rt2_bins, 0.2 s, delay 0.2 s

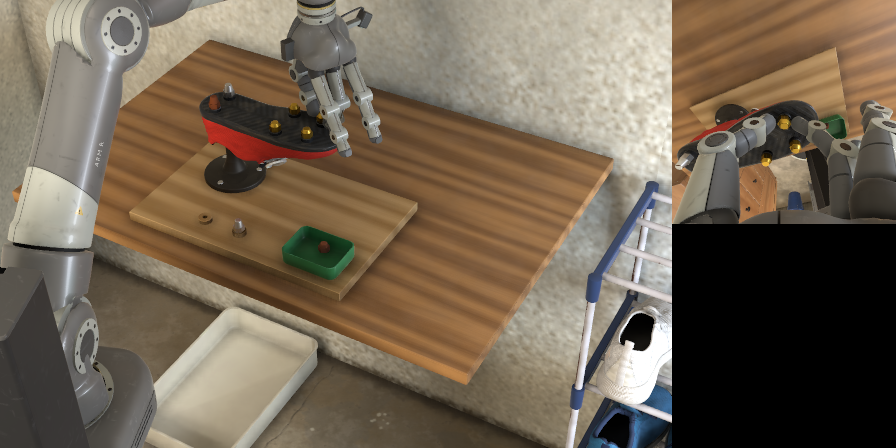R 657 -235 190, 0 0 -100, -70 -71 0, 21, tips 0 -24 176, 30 105 171, 0 20 177, -30 108 170. Camera -824 -575 1211, 75 16 -64, 19 -98 -3

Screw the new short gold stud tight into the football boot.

0 128 128 128 128 128 209 221 128 129 128 128 141 118 128 127 129 128 138 120
